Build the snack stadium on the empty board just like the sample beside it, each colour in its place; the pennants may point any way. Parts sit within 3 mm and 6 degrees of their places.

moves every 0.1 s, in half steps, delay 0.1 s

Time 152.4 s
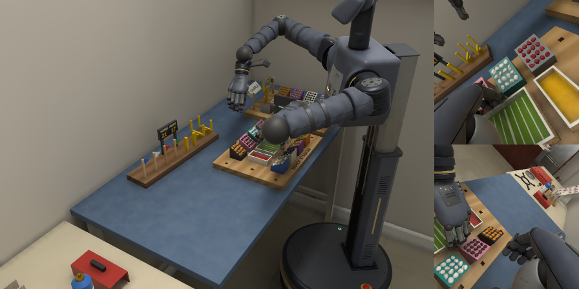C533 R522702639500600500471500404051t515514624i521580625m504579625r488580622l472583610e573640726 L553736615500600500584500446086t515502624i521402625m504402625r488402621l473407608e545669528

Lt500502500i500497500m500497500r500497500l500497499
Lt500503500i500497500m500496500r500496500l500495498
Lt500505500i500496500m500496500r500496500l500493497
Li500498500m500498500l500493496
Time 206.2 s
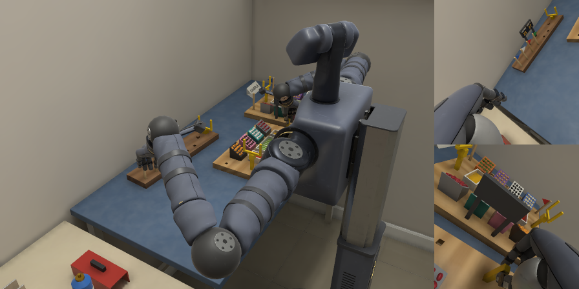C533 R576728650503600504557495582000t515537624i516558626m507546563r490542556l478542551e634652621 L459669470500600500548500412096t515509624i521397625m504397625r488396622l473401605e498650380

R500504500
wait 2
Rt501507498i502491497r500501500
Rt500501500i500499500r500501500
Rt500499500i500501500r500499500
Rt500498500i499503500r500499500
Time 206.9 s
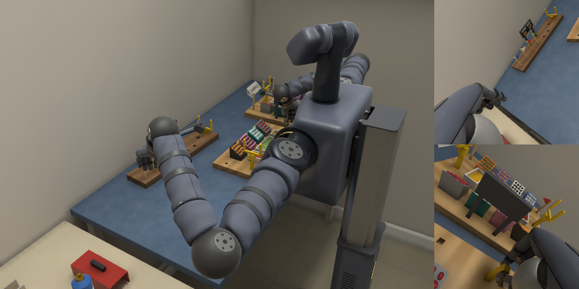C533 R576728650503600505557495582002t515535624i516559626m507546563r490542556l478542551e634652622 L459669470500600500548500412096t515509624i521397625m504397625r488396622l473401605e498650380

R500502500t500496500i499504500
hold
Rm500500502r500500501l500499501
Rm500501504r500499504
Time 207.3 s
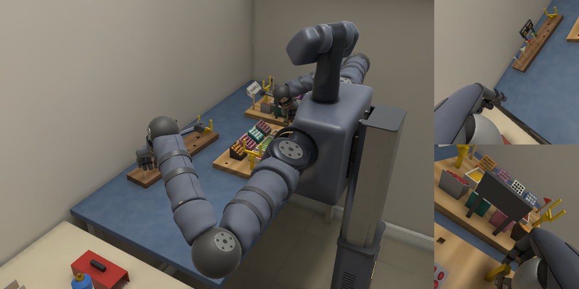C533 R576728650503600504557495582008t515532624i515563626m507545564r490541557l478541551e634652622 L459669470500600500548500412096t515509624i521397625m504397625r488396622l473401605e498650380

Rt500499500m500499505l500499504
Rm499498507r500499507l500499503
Rt500499500m499499504l501498506
Rm500501503l501499504
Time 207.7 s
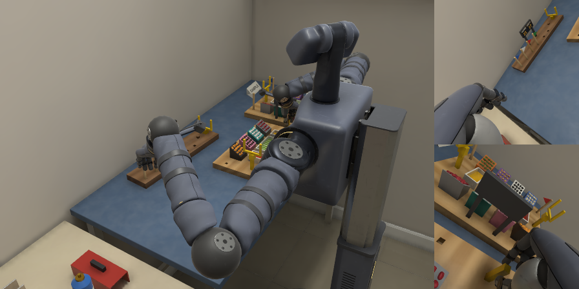C533 R576728650503600504557495582008t515531624i515564626m506544570r490540564l478539556e634652622 L459669470500600500548500412096t515509624i521397625m504397625r488396622l473401605e498650380

Rm500500502r500500502l501499504
Rm500500502r500500502
Rm500500502l500500502
R497484501500498500500m500500502
R491452501500494500500
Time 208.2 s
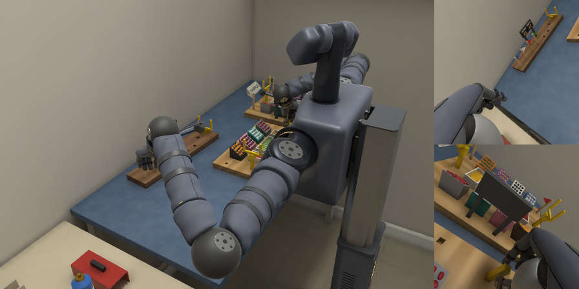C533 R575727650503600504556495582008t515531624i515564626m506544573r490540566l479539560e635651621 L459669470500600500548500412096t515509624i521397625m504397625r488396622l473401605e498650380

R468434501500486500500t500493500i500506499
R429438502500468500500t500485500i500515499m500499501
R396450505497454501500t500477500i500522500e454482522
R383466507497448501500t500474500i500526500e441476523 Le503496499
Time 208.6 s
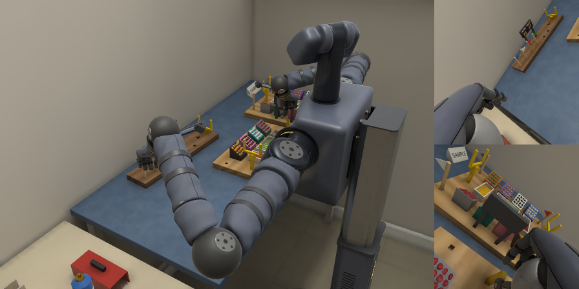C533 R565715650502600505541495591022t515522624i515573625m506544574r490540566l479539560e630649624 L459669470500600500548500412096t515509624i521397625m504397625r488396622l473401605e498650380

R381476506499446502500t501475500i500525500e435478521
R383482507500444500500t500482500i500518499e436482519
R383484507498444499500t500489499e439482516
R381488506497444501500e436482513
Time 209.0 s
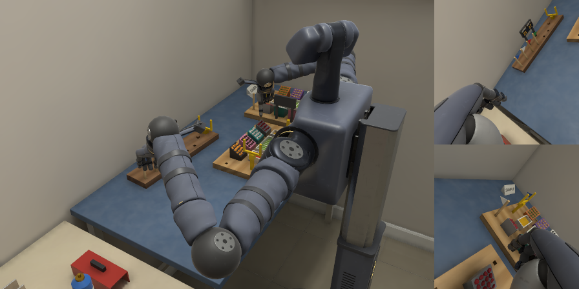C533 R535709652501600503496497600066t515492624i515602625m506543574r490540566l479539560e615645628 L459669470500600500548500412096t515509624i521397625m504397625r488396622l473401605e498650380

R379494505497444501500
R378498507497444501500
R380502508497444501500
R380506508497444501500
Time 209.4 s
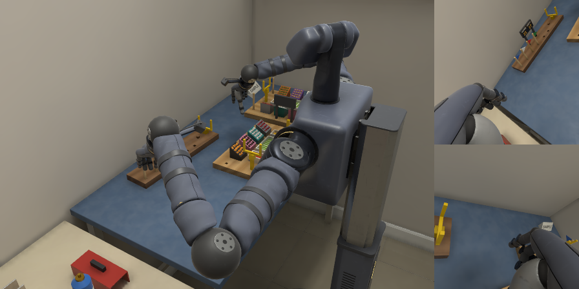C533 R509708653500600501455499589068t515490624i515603625m506543574r490540566l479539560e599642630 L459669470500600500548500412096t515509624i521397625m504397625r488396622l473401605e498650380

R385512506499446502500e420498497
R394516505499452502500
R411524504500460500500
R437534505500472500500
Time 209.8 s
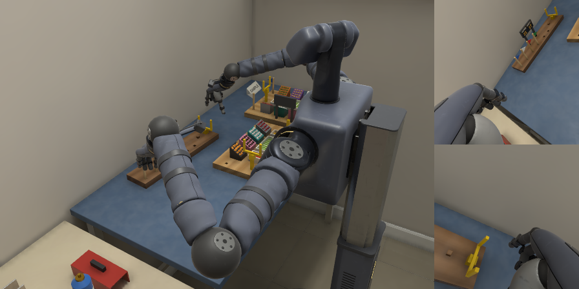C533 R488711654500600500428500570068t515490624i515603625m506543574r490540566l479539560e582644628 L459669470500600500548500412096t515509624i521397625m504397625r488396622l473401605e498650380

R464532504499484502500
R488518504499492502500
hold
R502500501
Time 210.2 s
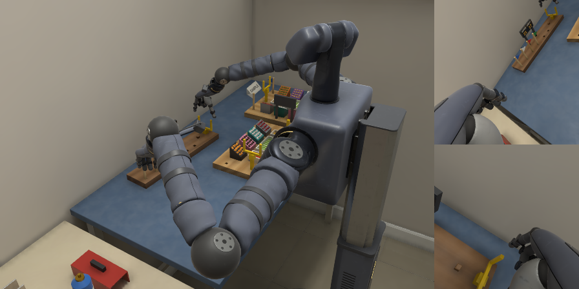C533 R481716655500600500420500561068t515490624i515603625m506543574r490540566l479539560e577646628 L459669470500600500548500412096t515509624i521397625m504397625r488396622l473401605e498650380

hold
hold
hold
hold
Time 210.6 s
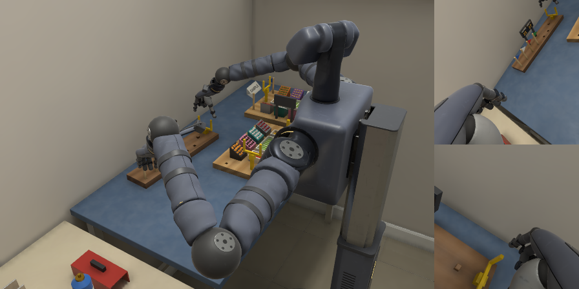C533 R481716655500600500421500561068t515490624i515603625m506543574r490540566l479539560e577646628 L459669470500600500548500412096t515509624i521397625m504397625r488396622l473401605e498650380

Re508522503
R501500498e510540501 Le497502501
Re510546501
Re509546499
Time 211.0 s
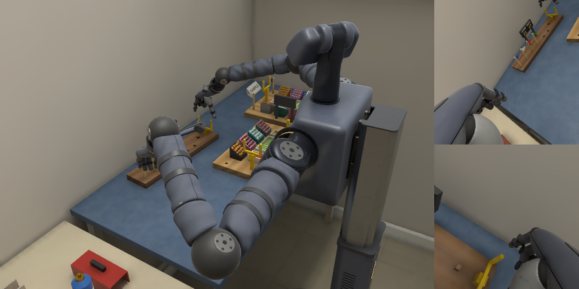C533 R481716655500600500421500561068t515490624i515603625m506543574r490540566l479539560e579653628 L459669470500600500548500412096t515509624i521397625m504397625r488396622l473401605e498650380

Re505544498
Re501544496
Re502544494
Re500540494
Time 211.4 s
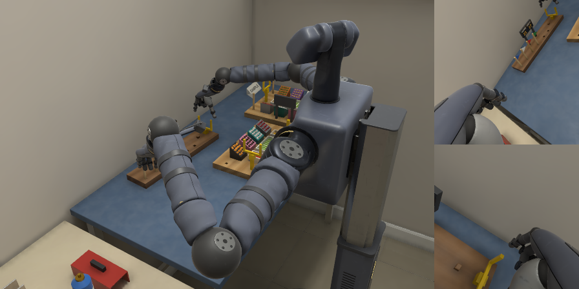C533 R481716655500600500421500561068t515490624i515603625m506543574r490540566l479539560e580663627 L459669470500600500548500412096t515509624i521397625m504397625r488396622l473401605e498650380

Re499542491
R500500500e498546489
Re494546487
Re493544485
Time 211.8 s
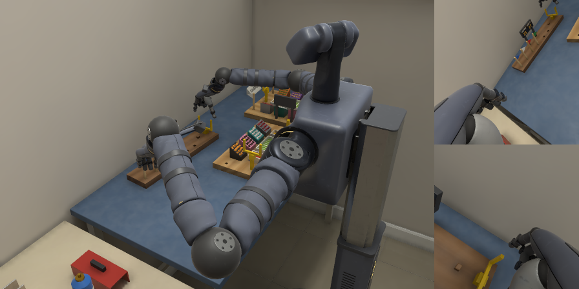C533 R481716655500600500421500561068t515490624i515603625m506543574r490540566l479539560e579673625 L459669470500600500548500412096t515509624i521397625m504397625r488396622l473401605e498650380

Re490546481
Re488544481
R500500500e487544478
Re484542475
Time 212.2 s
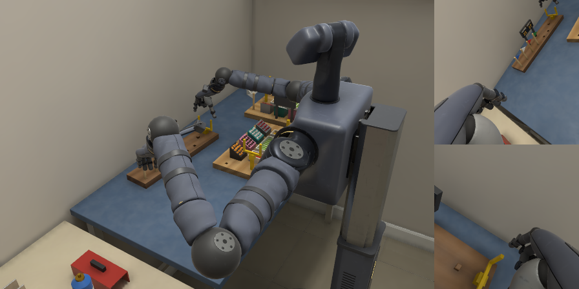C533 R481716655500600500421500561068t515490624i515603625m506543574r490540566l479539560e577682620 L459669470500600500548500412096t515509624i521397625m504397625r488396622l473401605e498650380

Re480542472
Re479542471
Re477538470
R500500500
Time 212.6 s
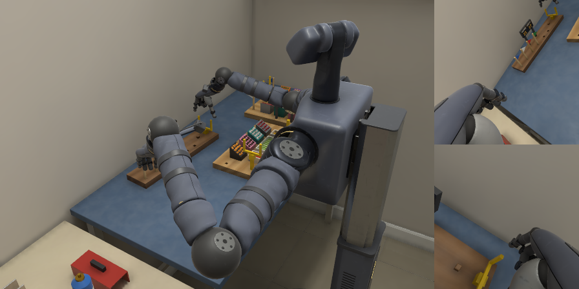C533 R481716655500600500421500561068t515490624i515603625m506543574r490540566l479539560e572691614 L459669470500600500548500412096t515509624i521397625m504397625r488396622l473401605e498650380

Re493508491
hold
hold
hold
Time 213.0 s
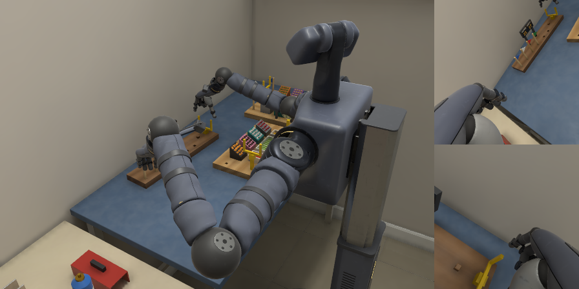C533 R481716655500600500421500561068t515490624i515603625m506543574r490540566l479539560e571692613 L459669470500600500548500412096t515509624i521397625m504397625r488396622l473401605e498650380

R501518498
R499536496
R499538496
R501526498
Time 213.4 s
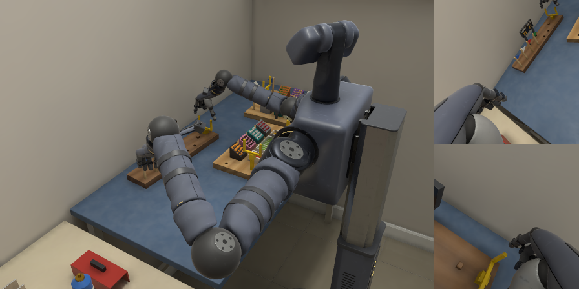C533 R481721654500600500421500561068t515490624i515603625m506543574r490540566l479539560e572695612 L459669470500600500548500412096t515509624i521397625m504397625r488396622l473401605e498650380

R502514501
R500504500
hold
Rt500506501i500494501
Rt500513501i500486501
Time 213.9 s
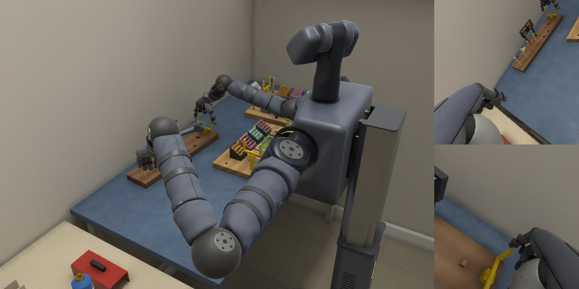C533 R481724654500600500421500561068t515490624i515603625m506543574r490540566l479539560e573695611 L459669470500600500548500412096t515509624i521397625m504397625r488396622l473401605e498650380

Rt500513500i500487500
Rt500510500i500491500
Rt500499500i500500501
Rt500503501i500495501m500500498r500500498l500500498
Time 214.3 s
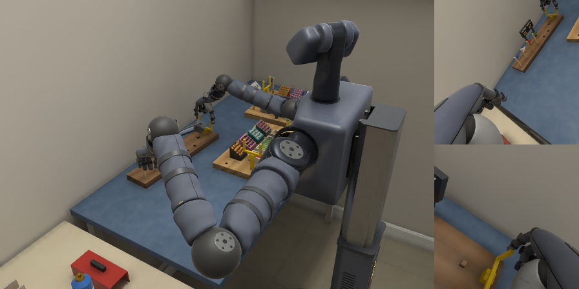C533 R481724654500600500421500561053t515500624i515592625m506543574r490540566l479539560e573695611 L459669470500600500548500412096t515509624i521397625m504397625r488396622l473401605e498650380

Rt501508502i501490502m500500497r500500497l501500497
Rm500500497
Rt500511501i500490501m500500497r500500497l501501497
Ri500490500m500500497r500500497
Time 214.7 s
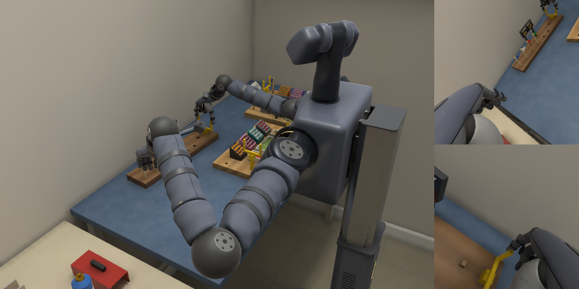C533 R481723654500600500421500561052t515500625i515591627m506543571r490540563l479539557e573695611 L459669470500600500548500412096t515509624i521397625m504397625r488396622l473401605e498650380

Rm500500497l500500498
Rm500500497r500500497l500500498
hold
Rm500500497r500500497l500501498
hold
R500496500m500500497r499501498l500501498
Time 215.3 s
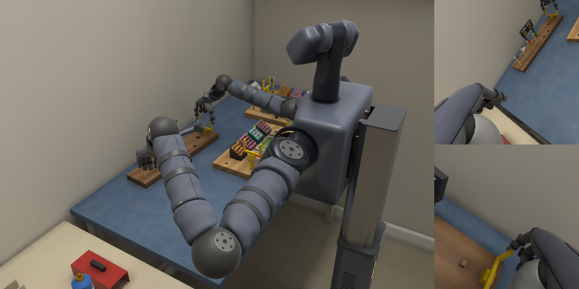C533 R481724654500600500421500561052t515501625i515591626m506543566r491540558l479541553e573695611 L459669470500600500548500412096t515509624i521397625m504397625r488396622l473401605e498650380

R500478500
R504456499
R520442499m500501499r500501499l500501499
R541440498
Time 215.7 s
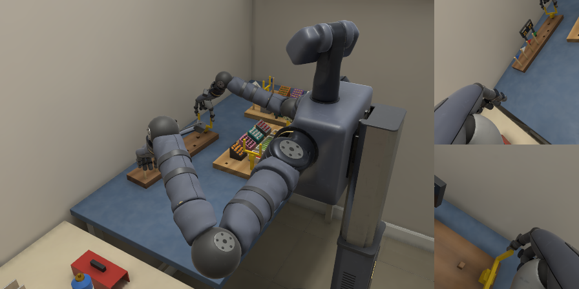C533 R481717654500600500421500561052t515501625i515591626m506543564r490541557l478541552e573693613 L459669470500600500548500412096t515509624i521397625m504397625r488396622l473401605e498650380

R569444497500498500500
R594452498m500501499r500502499
R610460497498496499500
R616466497
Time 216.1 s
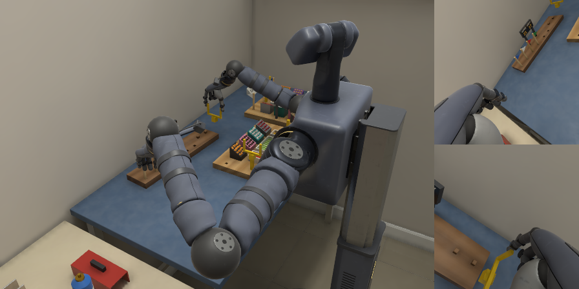C533 R498705653499600501420499560052t515501625i515591626m506545563r490542556l478542551e589692618 L459669470500600500548500412096t515509624i521397625m504397625r488396622l473401605e498650380

R617472495498496499500
R617478493
R619482494
R621486495499496497500
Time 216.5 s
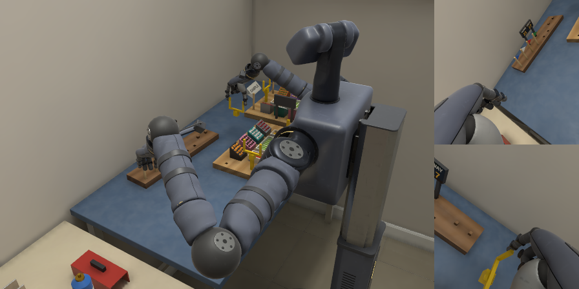C533 R523700652499600500419499558053t515501625i515591626m506545562r490543556l478542551e614689618 L459669470500600500548500412096t515509624i521397625m504397625r488396622l473401605e498650380

R620490496e606490470
R620492496498496499500e585516454
R620496496
R618504496498498499500
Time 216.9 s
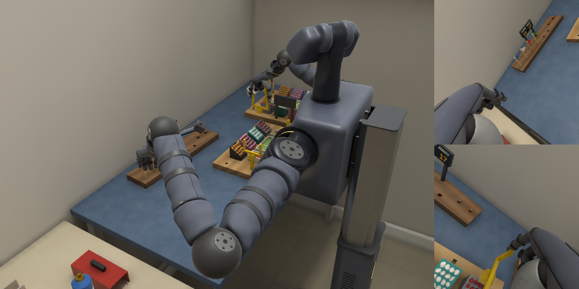C533 R550697651499600500417499556053t515501625i515591626m506545562r490543556l478542551e634692608 L459669470500600500548500412096t515509624i521397625m504397625r488396622l473401605e498650380

R608512496499498497500
R595518496501498498500
R571526498
R547530500499498497500
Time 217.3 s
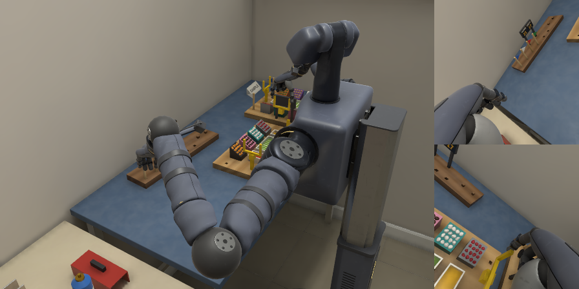C533 R571700650499600501416499555053t515501625i515591626m506545562r490543556l478542551e641700596 L459669470500600500548500412096t515509624i521397625m504397625r488396622l473401605e498650380

R523522500
hold
hold
hold
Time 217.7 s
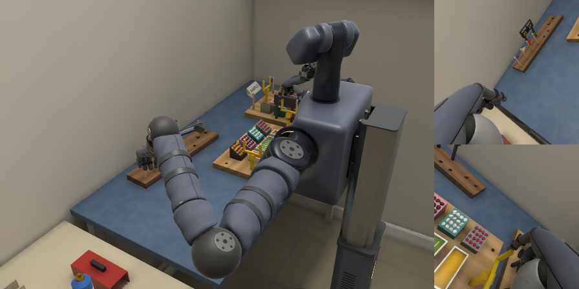C533 R576703650500600500416500554053t515501625i515591626m506545562r490543556l478542551e642702594 L459669470500600500548500412096t515509624i521397625m504397625r488396622l473401605e498650380

hold
R500504500
R499510502500502500500
R497512501
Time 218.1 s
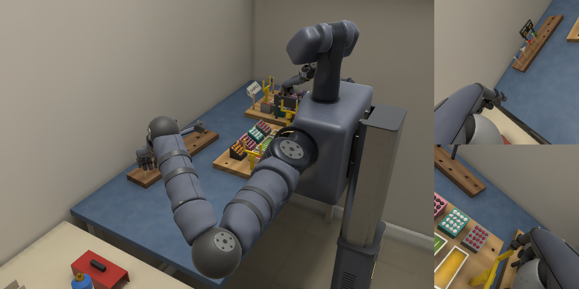C533 R576704650500600500416500554053t515501625i515591626m506545562r490543556l478542551e642702593 L459669470500600500548500412096t515509624i521397625m504397625r488396622l473401605e498650380

R497510501
R500510500
R500512500
R500512500
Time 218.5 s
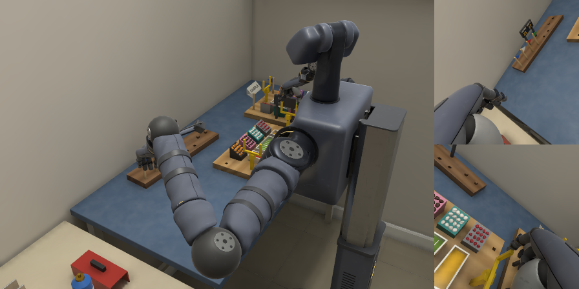C533 R575707650500600500416500555053t515501625i515591626m506545562r490543556l478542551e642703592 L459669470500600500548500412096t515509624i521397625m504397625r488396622l473401605e498650380

R500512500
R500510500
R500510500
R500510500
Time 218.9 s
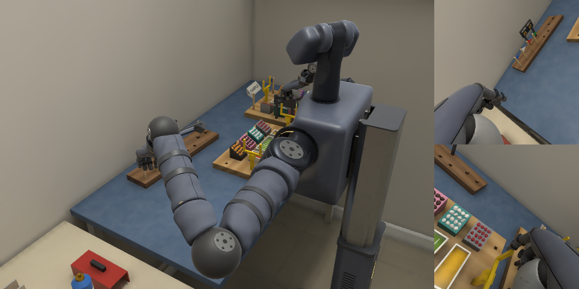C533 R575710650500600500416500555053t515501625i515591626m506545562r490543556l478542551e642704591 L459669470500600500548500412096t515509624i521397625m504397625r488396622l473401605e498650380

R501510498
hold
R500502500
hold
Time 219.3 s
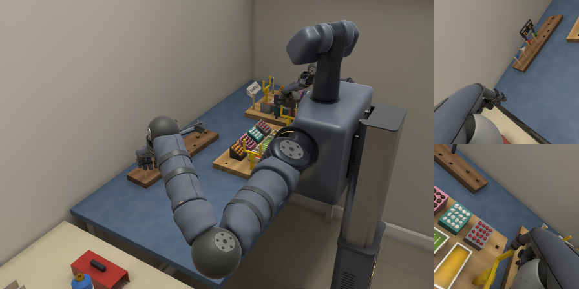C533 R575711650500600500416500555053t515501625i515591626m506545562r490543556l478542551e642705590 L459669470500600500548500412096t515509624i521397625m504397625r488396622l473401605e498650380

hold
Rt500508500i501493500
Rt500503500i500498500
Rt500499500i500501500
Rt500498500i500502500
Rt500497501i500502501
hold
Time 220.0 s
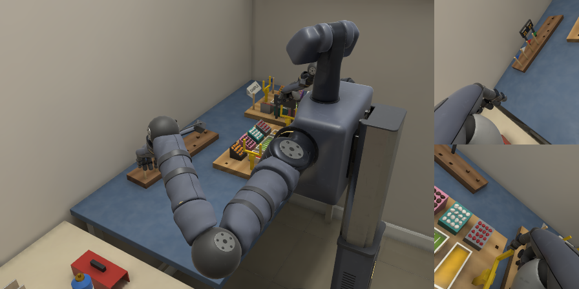C533 R575711650500600500416500555056t515498625i515594626m506545562r490543556l478542551e642705590 L459669470500600500548500412096t515509624i521397625m504397625r488396622l473401605e498650380

Rt500499500i500503500m500499503r500499502l500499501
Rt500499499i500503499m500499506r500496503l500500503
Rt500498499i500504499m500500507r500498506l500499504
Rm500500506r500499504l501498506
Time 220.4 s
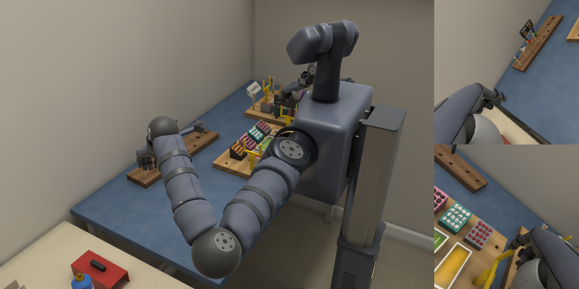C533 R575711650500600500416500555059t515496625i515597626m506544568r490540559l478541553e642705590 L459669470500600500548500412096t515509624i521397625m504397625r488396622l473401605e498650380

Rm500500505r500500503
Rt500499500m500499504r500501504l500499502
Rm500499503l500500502
R500496500
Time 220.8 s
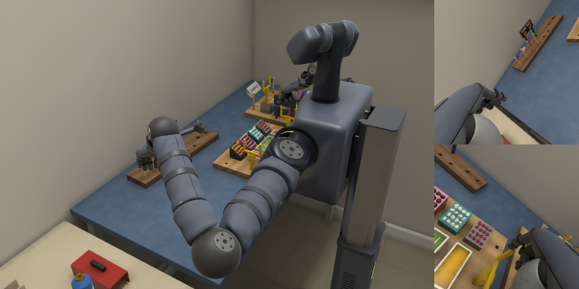C533 R575711650500600500416500555062t515495625i515599625m506543574r490541564l478540558e642705590 L459669470500600500548500412096t515509624i521397625m504397625r488396622l473401605e498650380

R500478500r500500502
R500458500
R500454500r500499501
R500462500
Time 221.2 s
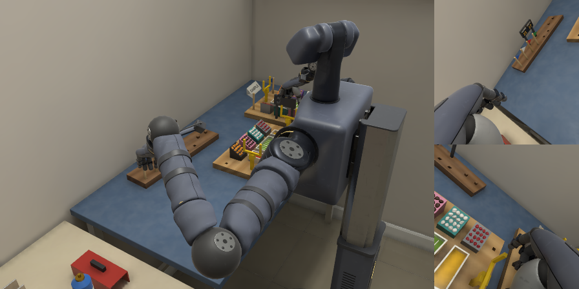C533 R575704650500600500416500555062t515495625i515599625m506543574r490541566l478540559e642702594 L459669470500600500548500412096t515509624i521397625m504397625r488396622l473401605e498650380

R500476500
hold
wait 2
Ri501501500m500500501
Rt500498500i503502500m499501512
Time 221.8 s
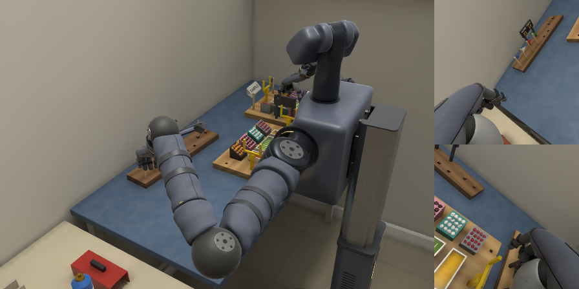C533 R575701650500600500416500555062t515495625i515599625m506543574r490540566l478540559e641700595 L459669470500600500548500412096t515509624i521397625m504397625r488396622l473401605e498650380

Rt500496499i505504499m498513534
Rt501494499i507505499m499544548
Ri506505499m501558538
Rm502550517
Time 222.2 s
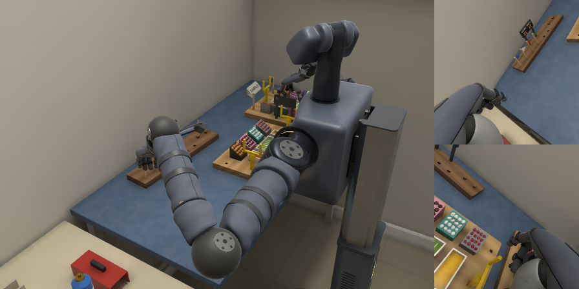C533 R575701650500600500416500555094t515489623i523606624m505589625r490540566l478540559e641700595 L459669470500600500548500412096t515509624i521397625m504397625r488396622l473401605e498650380

Rm502527502
hold
Rt500499500
hold
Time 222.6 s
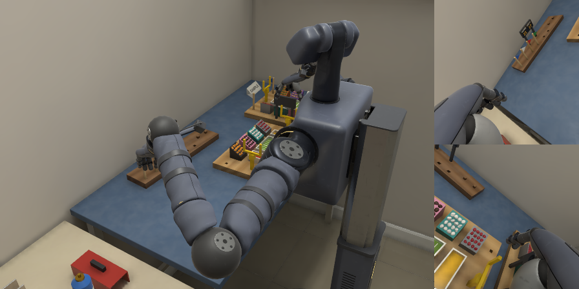C533 R575701650500600500416500555096t515488623i524606624m507606625r490540566l478540559e641700595 L459669470500600500548500412096t515509624i521397625m504397625r488396622l473401605e498650380

R487490495t500513501i500492501m500491500
R464470487t500512501i500488501m500488500
R434462476500502500500t500514501i500488501m500488500
R406470466i500488500m500488500
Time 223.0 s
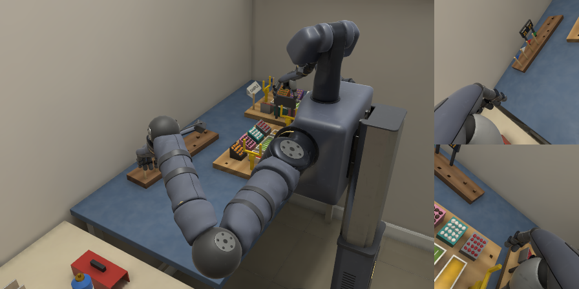C533 R568696648500600500416500555079t515501626i524595625m507595625r490540566l478540559e639697601 L459669470500600500548500412096t515509624i521397625m504397625r488396622l473401605e498650380

R388480462500502500500t500506499i500488500m500488500
R381488459t499510500i500489500m500488500
R387494459499502502500t500511500i500489500m500488500
R398498463499502502500t500510500i500488500m500488500e447450553
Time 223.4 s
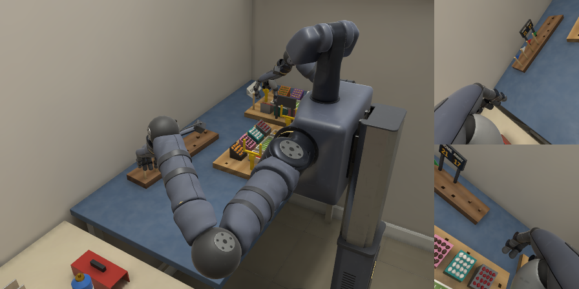C533 R543693639501600500417501556055t515511625i524581626m507580625r490540566l478540559e632684614 L459669470500600500548500412096t515509624i521397625m504397625r488396622l473401605e498650380

R402502465499502502500t500509500i500488500m500488500e426480541
R396504465499504502500t500509500i500488500m500488500e396516529
R388504462t500510500i500494500m500495500e374536514
R383506458t500511500i500494500m500495500
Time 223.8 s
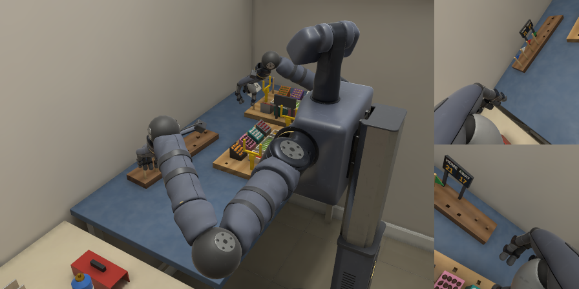C533 R517694630501600499418501558029t515523625i524567626m507567625r490540566l478540559e610685621 L459669470500600500548500412096t515509624i521397625m504397625r488396622l473401605e498650380

R381510457501502503500t500502499i500497499m500498499
R381512457t500506499i500493499m500494499r500500498l501500499
R381514457t500501500i500499500m500499500r499500500l500499501
R383518458500502500500t500506499i500498500m500499500l500499500
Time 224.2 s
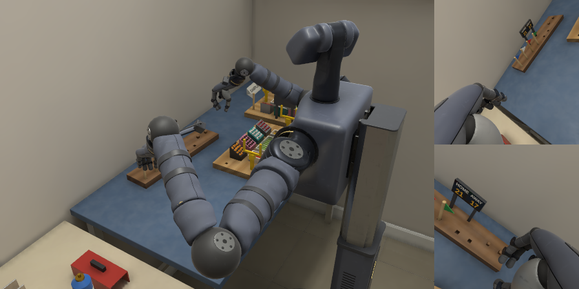C533 R491697621501600500419501559019t515528624i524562625m507563625r490540565l479539559e582690618 L459669470500600500548500412096t515509624i521397625m504397625r488396622l473401605e498650380

R385522459t500501500i500502500r500500501l500500501
R385528459501502503500t500502500i500499500m500499500
R389534460501504503500t500505499i500498499m500497499r500500499l501500499
R400538464t500501500i500501500m499500500r500500501l501500500
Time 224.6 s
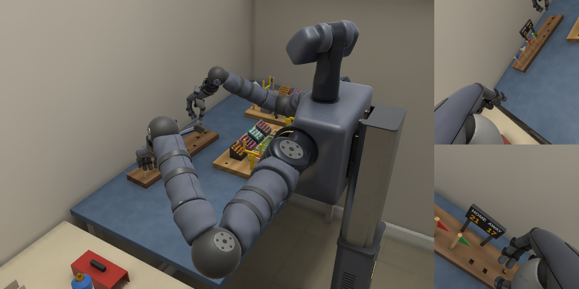C533 R469702613501600500420501560016t515531624i524562625m507562625r490540566l479539559e560690609 L459669470500600500548500412096t515509624i521397625m504397625r488396622l473401605e498650380

R413544471m500501500
R437548480t500498501m500502501r500500501l500500501
R464546489
R486532497
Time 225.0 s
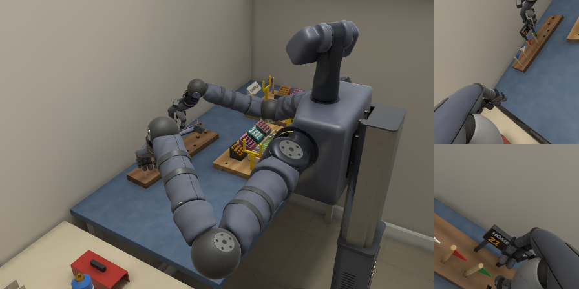C533 R454711607501600500420501561018t515531624i524563625m506563625r490540566l479539560e549690601 L459669470500600500548500412096t515509624i521397625m504397625r488396622l473401605e498650380

R497512501
R502502501
hold
hold
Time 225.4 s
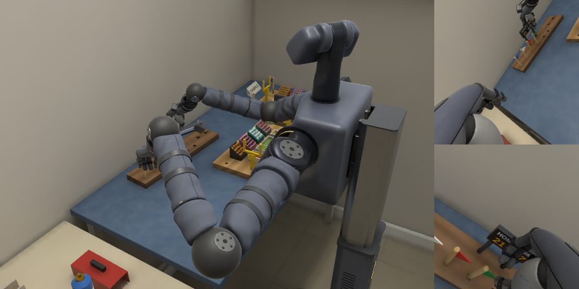C533 R454713607500600500421500561018t515531624i524563625m506563625r490540566l479539560e550691600 L459669470500600500548500412096t515509624i521397625m504397625r488396622l473401605e498650380

R502516501
R502530501
R502536501
R502532501499500502500
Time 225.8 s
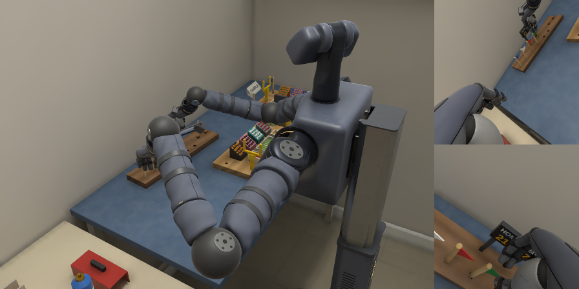C533 R454718607500600500421500561018t515531624i524563625m506563625r490540566l479539560e551693600 L459669470500600500548500412096t515509624i521397625m504397625r488396622l473401605e498650380

R501526498
R500518500
R500510500
hold
